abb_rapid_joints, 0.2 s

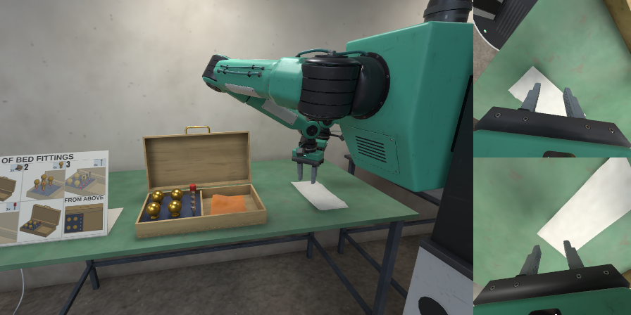R joints 80 28 -99 97 76 -74 21, 581 -84 120, 6 3 -100, -76 65 -2, 45. L joints 99 25 -126 124 74 -56 46, 410 74 122, 4 -6 -100, 84 55 0, 45. Torso joints 720. Base. Camera -374 549 494, 93 -22 -30, -24 -97 -2
T_ROB_R: MoveAbsJ [80.2,28.4,-99.4,97.1,76.5,-74.4,21.5], vmax, fine, tool0;
T_ROB_R: g_MoveTo 44.7;
T_ROB_L: MoveAbsJ [98.6,24.6,-125.7,124.4,73.9,-56.1,45.8], vmax, fine, tool0;
T_ROB_L: g_MoveTo 44.6;
Set_torso [720.4];
Set_base [0.0,0.0,0.0];

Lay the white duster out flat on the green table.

T_ROB_R: MoveAbsJ [80.1,31.1,-99.9,100.8,76.4,-73.1,14.1], vmax, fine, tool0;
T_ROB_L: MoveAbsJ [99.5,24.2,-126.3,122.3,75.7,-54.6,35.5], vmax, fine, tool0;
Set_torso [721.3];
